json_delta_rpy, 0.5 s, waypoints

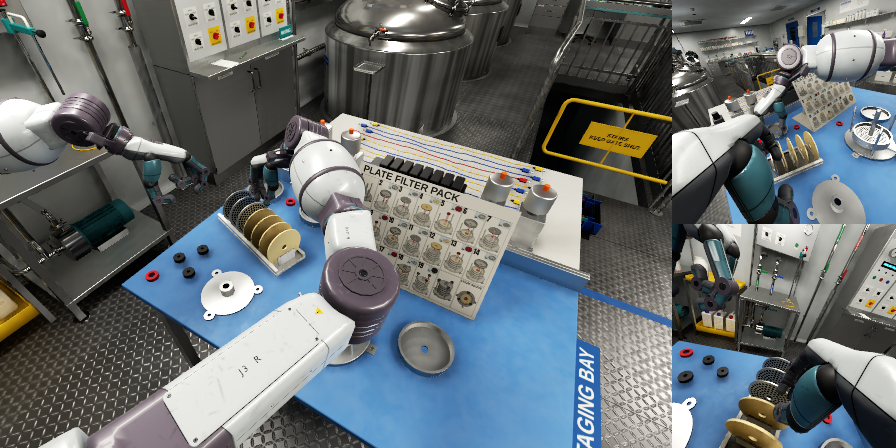R 817 67 164, -24 6 -97, 29 96 -1, 14, tips 22 40 153, 30 75 155, 6 76 154. L 636 149 252, -12 -35 -93, -94 35 -1, 26, tips 24 -26 134, 25 -90 136, 8 -54 93. Base. Camera 243 -471 773, 65 34 -68, 48 -88 2

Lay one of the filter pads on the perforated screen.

{"right": {"position": {"x": -12.2, "y": 3.1, "z": -40.1}, "rotation": {"roll": 0.7, "pitch": 0.1, "yaw": -1.0}, "thumb": {"thumb_x": -0.1, "thumb_y": 0.0, "thumb_z": 0.0}, "index": {"index_x": 0.0, "index_y": 0.5, "index_z": 0.2}, "middle": {"middle_x": 0.0, "middle_y": 0.1, "middle_z": 0.0}}, "left": {"position": {"x": 0.2, "y": 0.4, "z": -0.5}, "thumb": {"thumb_x": 0.1, "thumb_y": 0.0, "thumb_z": 0.1}, "index": {"index_x": -0.3, "index_y": -0.1, "index_z": 0.0}, "middle": {"middle_x": 0.5, "middle_y": 0.0, "middle_z": -0.1}}, "base": {"forward": 0.0, "left": 0.1, "turn_left": 0.0}}
